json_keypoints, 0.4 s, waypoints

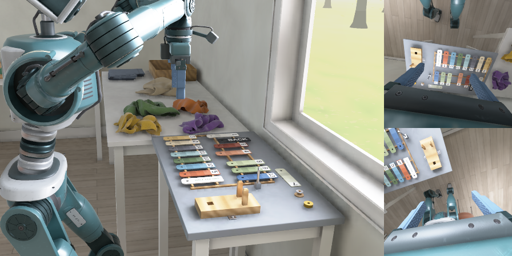R 377 -179 412, 0 0 -100, 0 -100 0, 110. L 392 141 422, 0 0 -100, 0 100 0, 110. Base. Camera 264 -1222 668, 14 93 -33, 99 -14 3
{"right": {"points": [376.7, -179.0, 531.8, 376.8, -113.9, 411.9, 376.8, -243.9, 411.7]}, "left": {"points": [392.5, 141.2, 541.6, 392.4, 206.2, 421.6, 392.5, 76.2, 421.6]}, "base": [0.0, 0.0, 0.000]}

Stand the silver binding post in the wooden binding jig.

{"right": {"points": [376.4, -179.0, 532.0, 376.5, -113.9, 412.1, 376.5, -243.9, 412.0]}, "left": {"points": [391.9, 141.2, 541.8, 391.9, 206.1, 421.8, 392.1, 76.1, 421.9]}, "base": [42.6, -6.3, -0.246]}
